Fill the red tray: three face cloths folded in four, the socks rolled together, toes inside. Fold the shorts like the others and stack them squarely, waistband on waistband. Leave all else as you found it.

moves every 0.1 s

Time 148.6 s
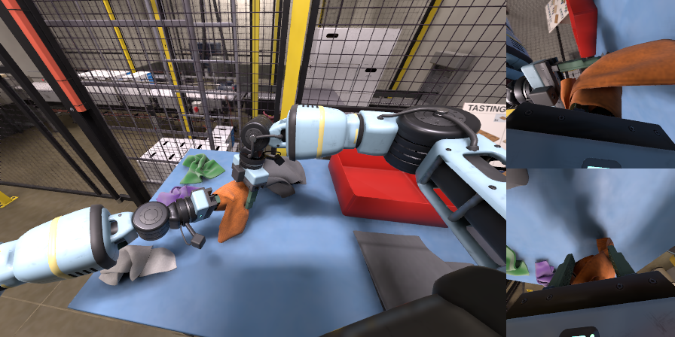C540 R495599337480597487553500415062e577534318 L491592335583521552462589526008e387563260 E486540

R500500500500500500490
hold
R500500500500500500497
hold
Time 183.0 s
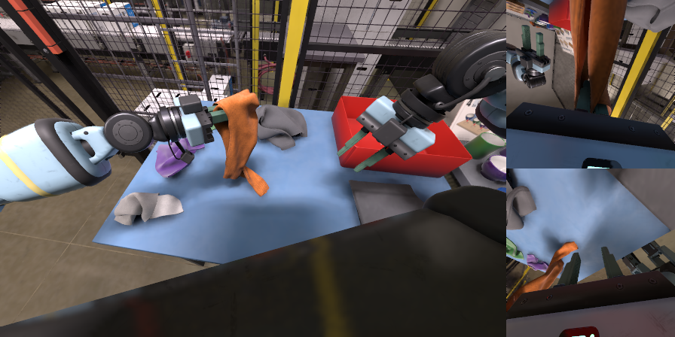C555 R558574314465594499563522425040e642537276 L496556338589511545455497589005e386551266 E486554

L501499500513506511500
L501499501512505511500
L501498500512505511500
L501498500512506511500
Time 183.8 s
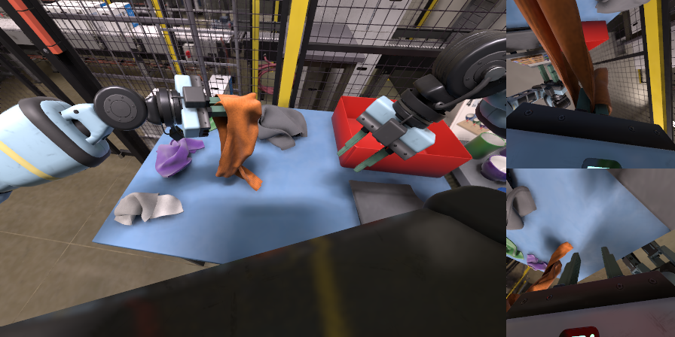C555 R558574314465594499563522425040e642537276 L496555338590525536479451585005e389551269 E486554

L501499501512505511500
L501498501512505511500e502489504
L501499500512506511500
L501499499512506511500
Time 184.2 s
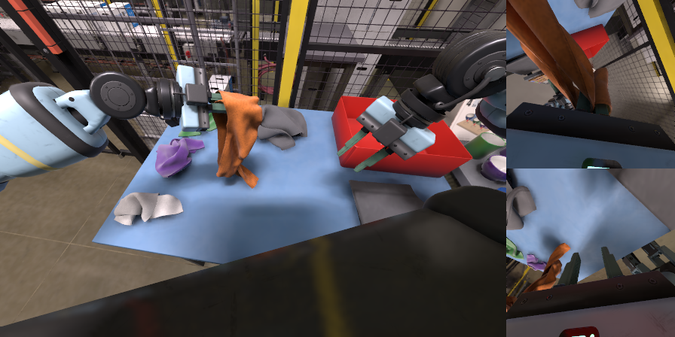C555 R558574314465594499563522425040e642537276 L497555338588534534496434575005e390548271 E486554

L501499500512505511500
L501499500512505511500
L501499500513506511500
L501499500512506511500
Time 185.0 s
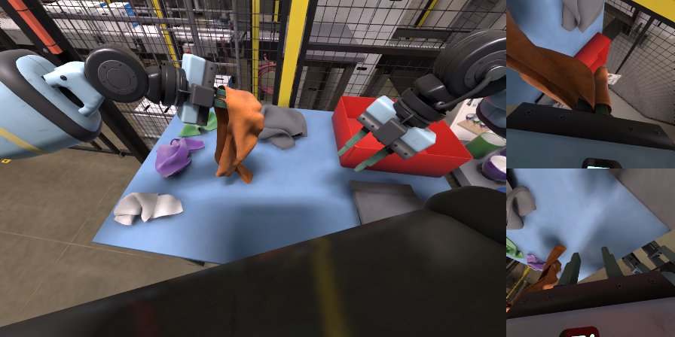C555 R558574314465594499563522425040e642537276 L497554338580549535532416544005e393539273 E486554

L501498500513506511500
L501499500513506511500
L502499500512505511500
L501499500512505511500
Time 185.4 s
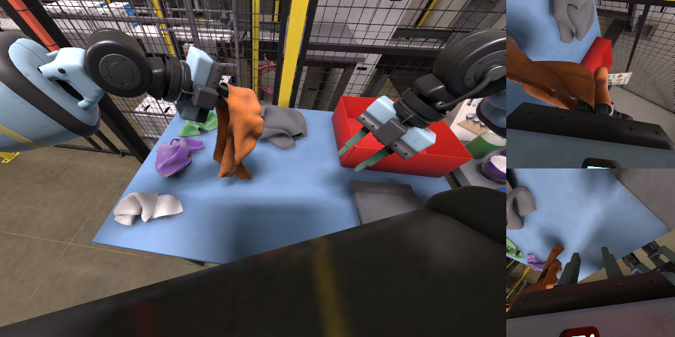C555 R558574314465594499563522425040e642537276 L498553339574555539549416525005e394535274 E486554

L501499500512506511500
L501499500509509511500
L502499499505511511500
L503498499503512511500
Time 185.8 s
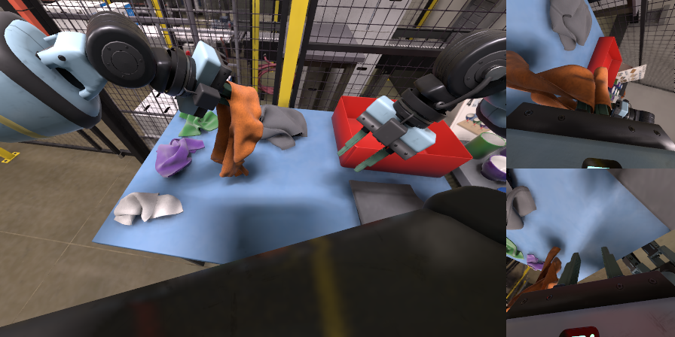C555 R558574314465594499563522425040e642537276 L498553338570561537564423506005e397532276 E486554

L503498499503512512500e511489506
L503499499504512511500
L502499499504512511500
L502500499503512512500
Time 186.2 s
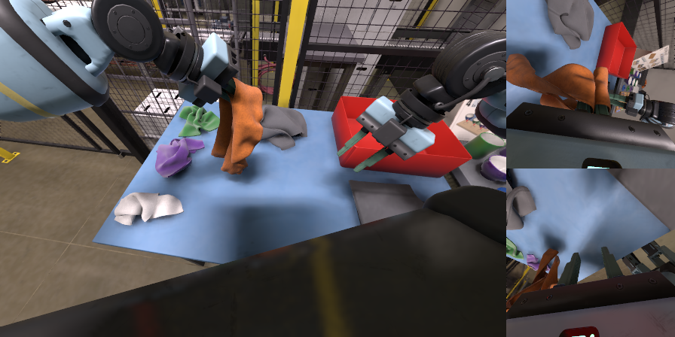C555 R558575314465594499563522425040e642537276 L499553338564571528576436490005e402528279 E486554

L502499499503512512500
L502499499504512512500
L502499499504512511500
L503499499503512511500
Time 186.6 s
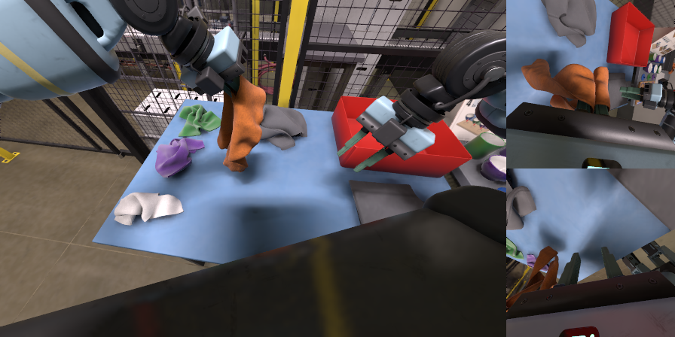C555 R558574314465594499563522425040e642537276 L500552338555581521582451472005e409524282 E486554

L503498500503512512500
L502499499504512512500e516486504
L502500499504512511500
L502499499504512511500
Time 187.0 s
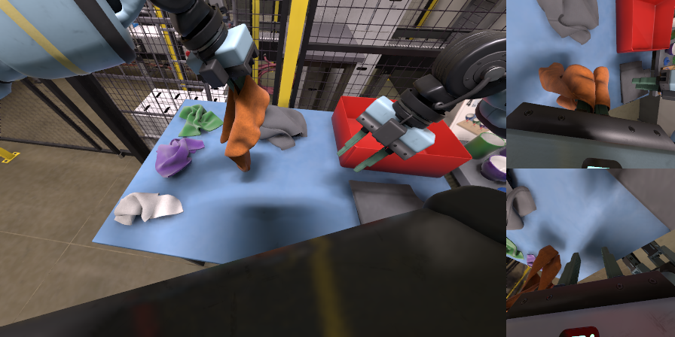C555 R558574314465594499563522425040e642537276 L501552337544588516582467454005e416519284 E486554

L502499499504513512500
L502499499504513512500
L503499499503512512500
L503499499503512511500
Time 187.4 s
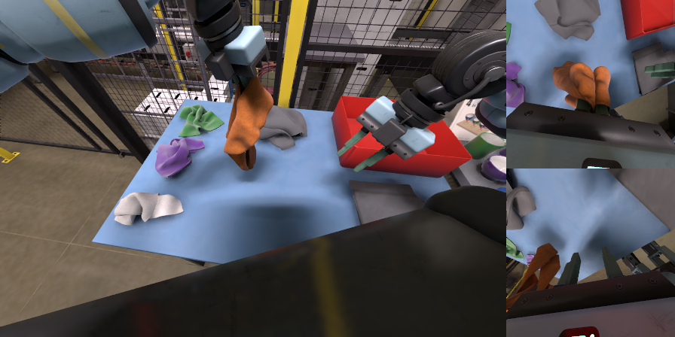C555 R558574314465594499563522425040e642537276 L502551337530594513576484437005e425515286 E486554

L502499499504512511500
L501498500503514509500
L502496500501516507500
L502496500500516506500e515494501
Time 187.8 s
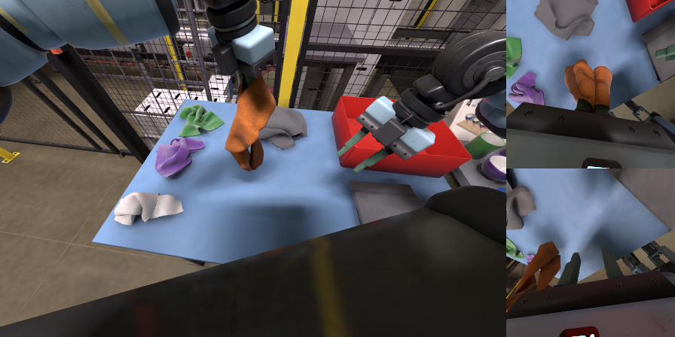C555 R558574314465594499563522425040e642537276 L503550337520597511562496422005e432513287 E486554

L501496499500517507500e515493500
L501496499500517507500e515495500
L501496500500517506500
L502496500500517506500
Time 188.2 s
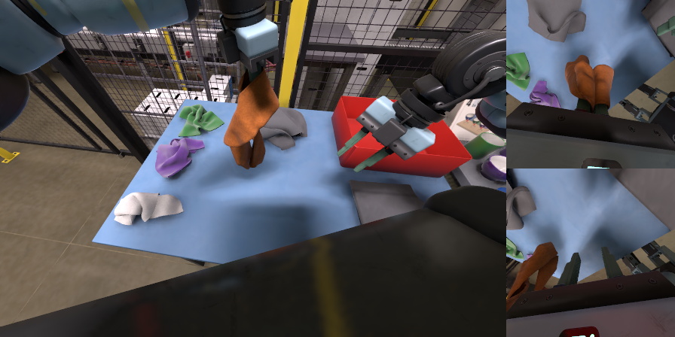C555 R558574314465594499563522425040e642537276 L504548337512599506540501408005e438511287 E486554

L502496500500515506500
L501497500500509504500
hold
hold
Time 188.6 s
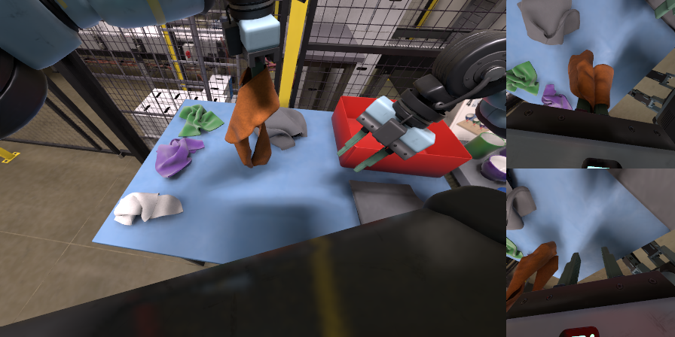C555 R558574314465594499563522425040e642537276 L504547337507600504526502404005e442510287 E486554

hold
hold
hold
hold
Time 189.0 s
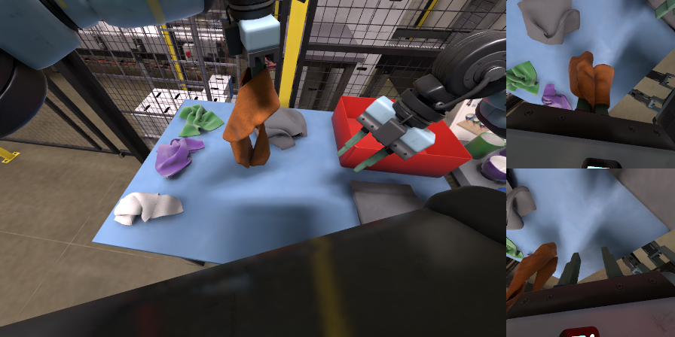C555 R558574314465594499563522425040e642537276 L504547337507600504527502404005e442510287 E486554

hold
hold
hold
hold
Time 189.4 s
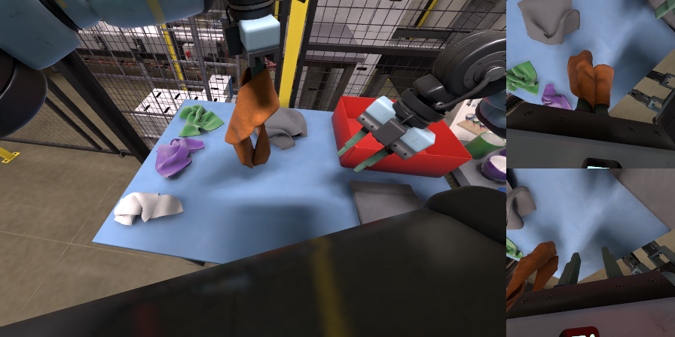C555 R558574314465594499563522425040e642537276 L504547337507600504527502404005e442510287 E486554

hold
hold
hold
hold
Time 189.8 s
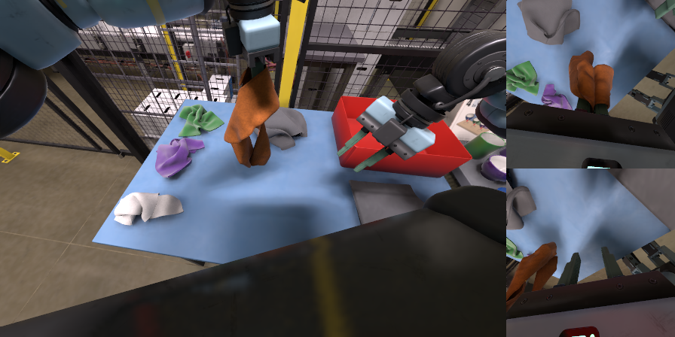C555 R558574314465594499563522425040e642537276 L504547337507600504527502404005e442510287 E486554

hold
hold
hold
hold
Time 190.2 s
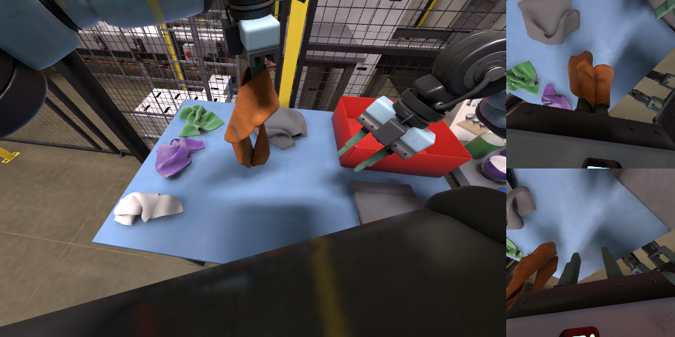C555 R558574314465594499563522425040e642537276 L504547337507600504527502404005e442510287 E486554

hold
hold
hold
hold
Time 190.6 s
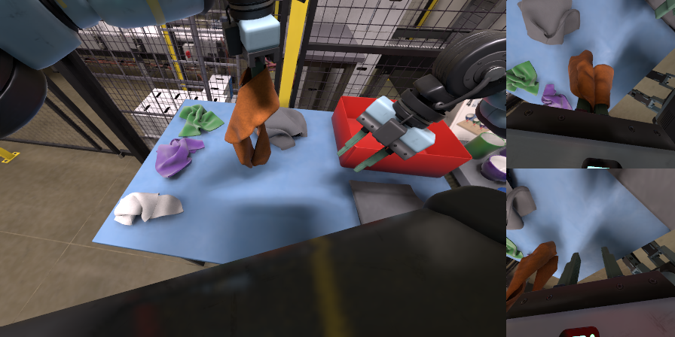C555 R558574314465594499563522425040e642537276 L504547337507600504527502404005e442510287 E486554

hold
hold
hold
hold
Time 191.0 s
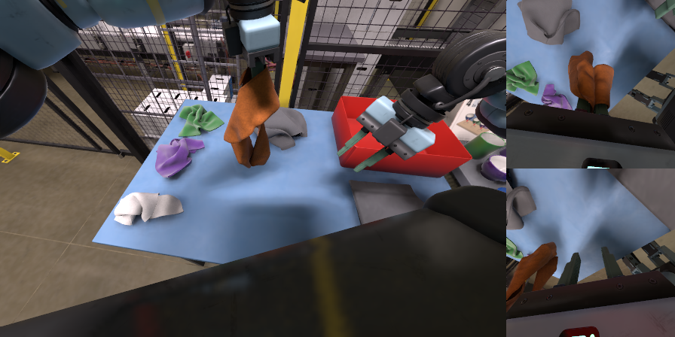C555 R558574314465594499563522425040e642537276 L504547337507600504527502404005e442510287 E486554

hold
hold
L500500500502508500500
L500499501504515501500
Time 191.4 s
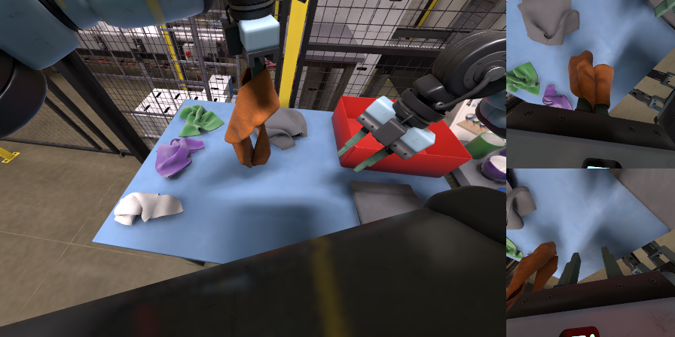C555 R558574314465594499563522425040e642537276 L504547337508600505522503402005e442510287 E486554

L500499501504517501500
L501499501504517501500
L501499501504517501500
L501499501504517501500e498497499
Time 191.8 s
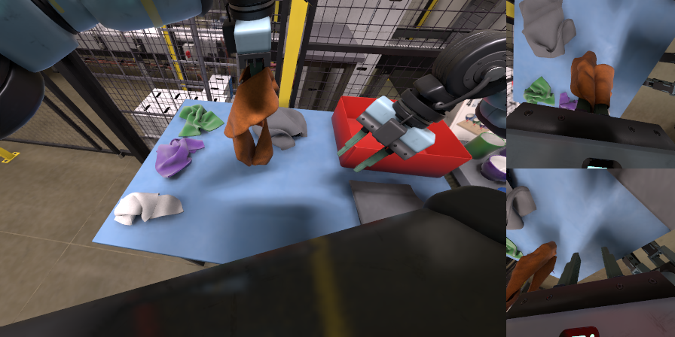C555 R558574314465594499563522425040e642537276 L504546337508599509496509401005e441511287 E486554

L501499501504517501500
L500499501504517501500
L500499501503517501500
L501499501503517501500
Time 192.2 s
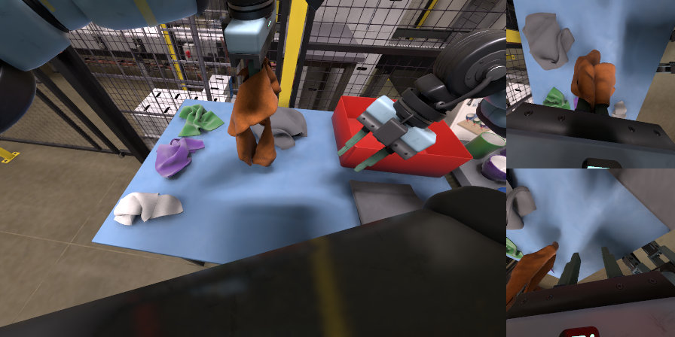C555 R558574314465594499563522425040e642537276 L505546337509599512470514406005e440510287 E486554

L501498501504517501500
L501499501504517501500
L501499501504516501500
L500499501504516501500e496500500
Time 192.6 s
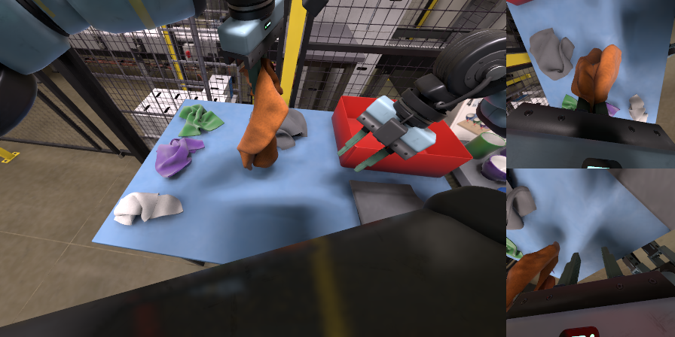C555 R558574314465594499563522425040e642537276 L505545338511598515447518417005e439511287 E486554

L500499501504517501500
L501499501504517501500
L501499501504517501500
L501498501504517501500
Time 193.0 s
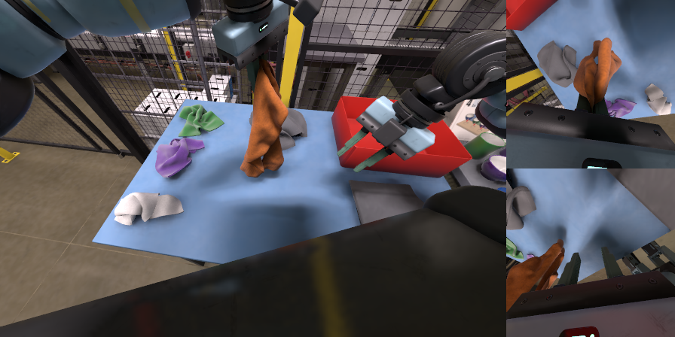C555 R558575314465594499563522425040e642537276 L505545338513598518427522435005e437512287 E486554

L500499501504517501500e495499499
L500499501503517501500
L500499501503517501500
L501499501505516501500
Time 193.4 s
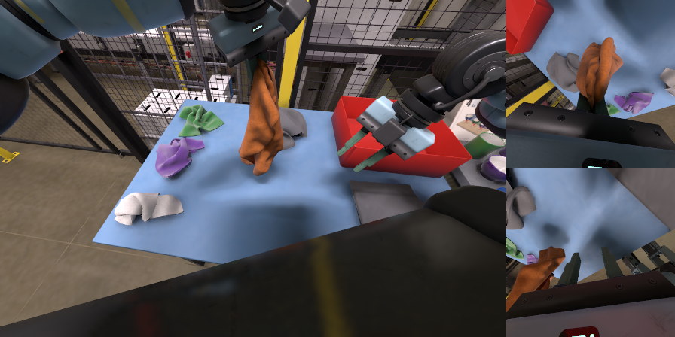C555 R558574314465594499563522425040e642537276 L505545339516597519413523457005e435513287 E486554

L501496501509514500500
L502494501513511500500
L501493501514510500500
L501493501514510499500
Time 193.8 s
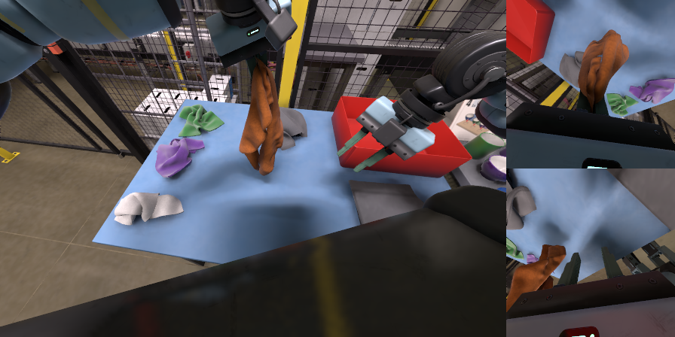C555 R558574314465594499563522425040e642537276 L506543339520593531406528479005e430513286 E486554

L501493502515509499500
L501493502515510500500e484497495
L502493502515510500500
L501493502515510499500
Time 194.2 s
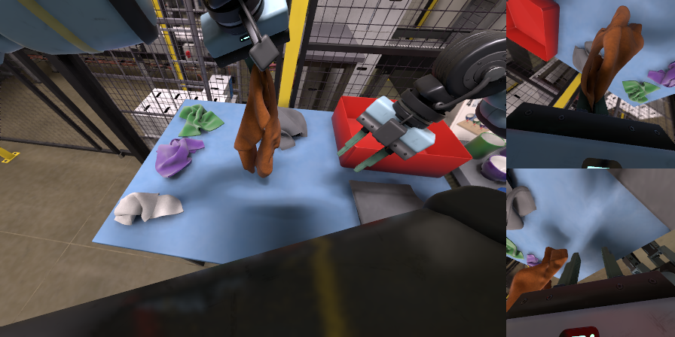C555 R558574314465594499563522425040e642537276 L507539340527583548405531500005e424512285 E486554

L501494502515510499500
L501494502514510499500
L501493502514510500500
L501493502515510500500
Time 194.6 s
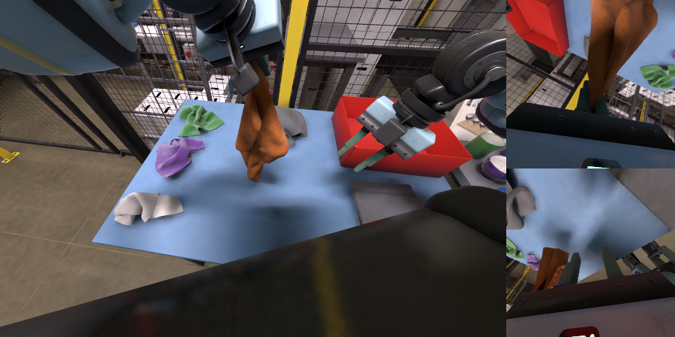C555 R558574314465594499563522425040e642537276 L507536341536571561407529521005e417514283 E486554

L502494501515510499500
L501494502515510499500
L501493502515510499500
L501493502515509499500
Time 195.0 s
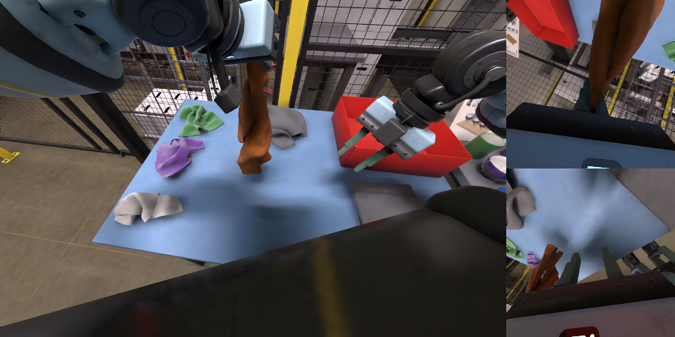C555 R558574314465594499563522425040e642537276 L508533342546556569412522541005e411518282 E486554

L501494502515509500500
L501493502515510500500
L501493502515510499500
L501493501515510499500
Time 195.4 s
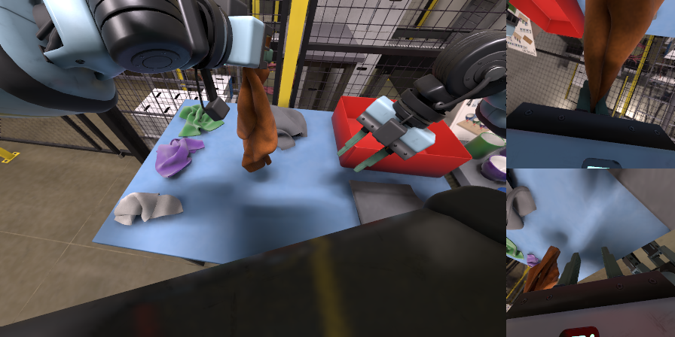C555 R558574314465594499563522425040e642537276 L508531343557539573419511557005e405523280 E486554

L501493502514510500500
L501494502513509500500
L500496501509506499500
hold
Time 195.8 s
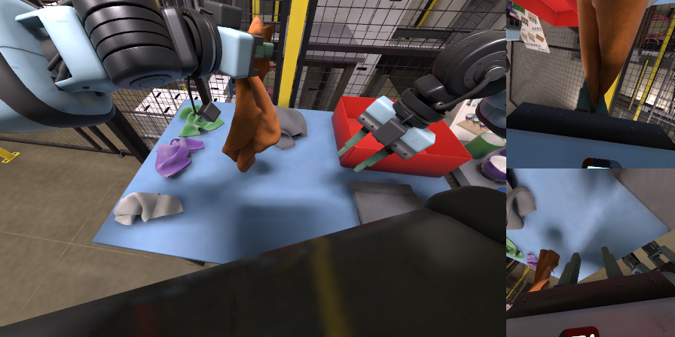C555 R558574314465594499563522425040e642537276 L509528343566526571427500568005e401527279 E486554

hold
hold
hold
hold
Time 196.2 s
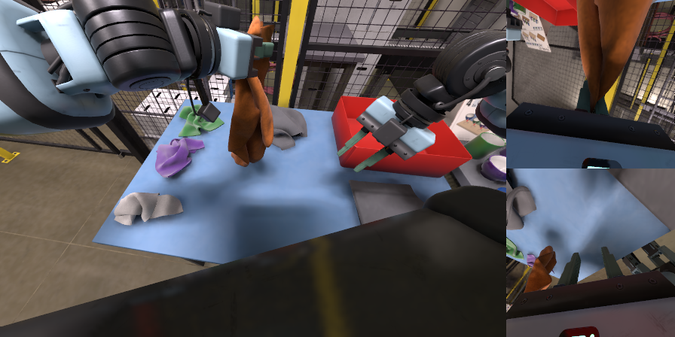C555 R558574314465594499563522425040e642537276 L509528343566525571427500568005e401527279 E486554

hold
hold
hold
hold
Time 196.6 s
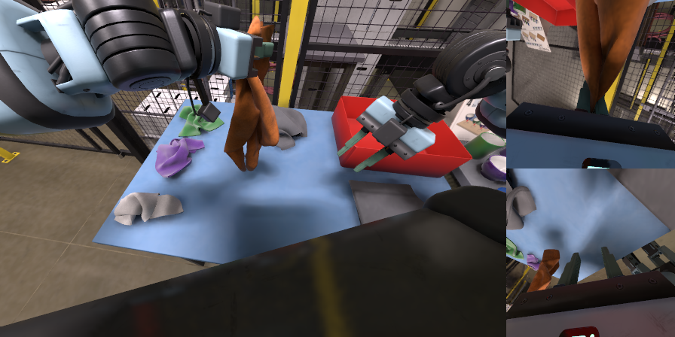C555 R558574314465594499563522425040e642537276 L509528343566525571427500568005e401527279 E486554

hold
hold
hold
hold
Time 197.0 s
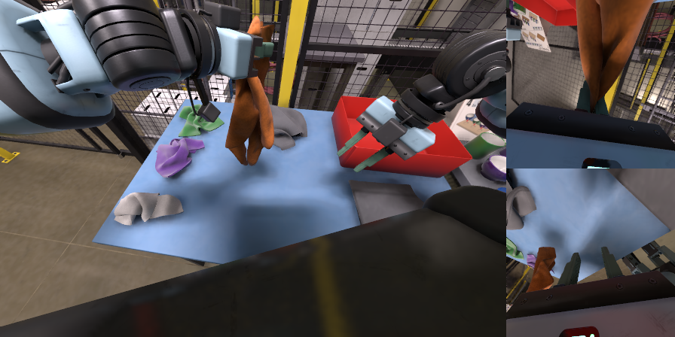C555 R558574314465594499563522425040e642537276 L509528343566525571427500568005e401527279 E486554

hold
hold
hold
hold
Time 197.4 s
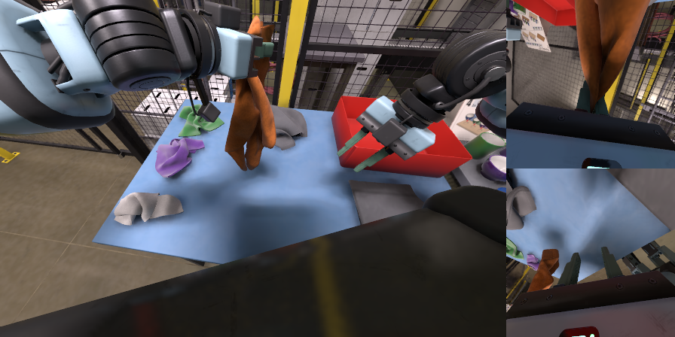C555 R558574314465594499563522425040e642537276 L509528343566525571427500568005e401527279 E486554

hold
hold
hold
hold
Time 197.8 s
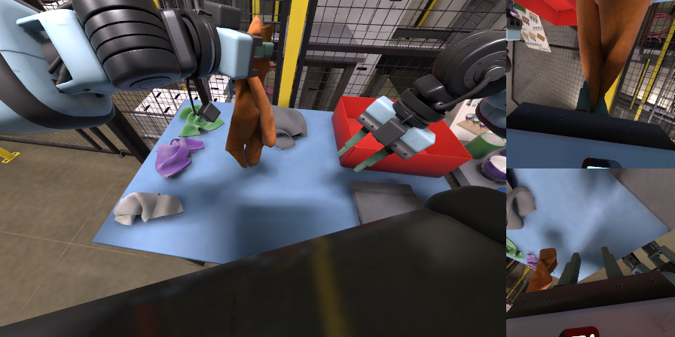C555 R558574314465594499563522425040e642537276 L509528343566525571427500568005e401527279 E486554

hold
hold
hold
hold
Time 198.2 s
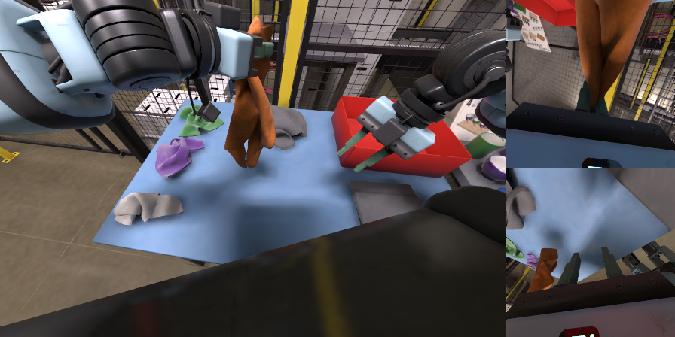C555 R558574314465594499563522425040e642537276 L509528343566525571427500568005e401527279 E486554

hold
hold
hold
hold
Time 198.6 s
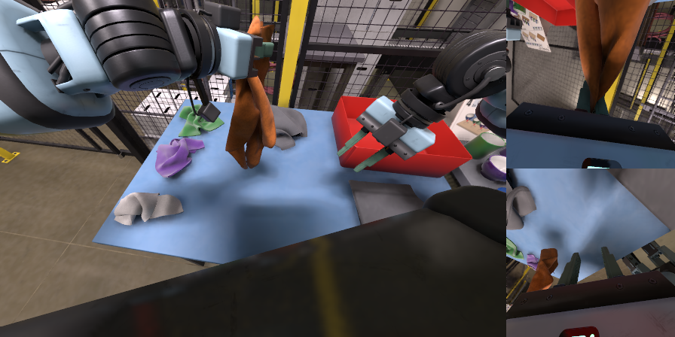C555 R558574314465594499563522425040e642537276 L509528343566525571427500568005e401527279 E486554

hold
hold
hold
hold
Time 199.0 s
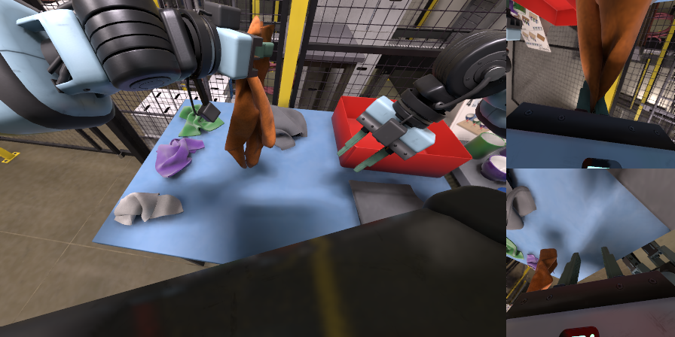C555 R558574314465594499563522425040e642537276 L509528343566525571427500568005e401527279 E486554

hold
hold
hold
hold
